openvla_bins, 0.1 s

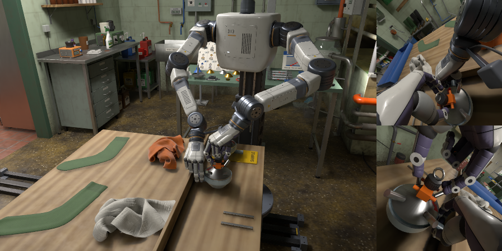R 45 202 1109, 4 97 24, -15 24 -96, 13, tips 16 32 124, 24 60 125, 7 60 125, -11 43 56, -22 42 51. L 113 121 1059, 2 91 41, 98 -9 16, 39, tips 15 -20 124, 23 -74 125, 6 -74 125, -10 -41 64, -22 -40 58. Base. Camera 662, -2 -91 -41

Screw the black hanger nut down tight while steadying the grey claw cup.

128 128 128 128 128 128 0 128 128 128 128 128 128 128 128 128 128 128 128 128 128 128 128 128 128 127 105 118 105 128 128 128 128 128 128 128 128 128 128 128 128 129 128 129 128 128 128
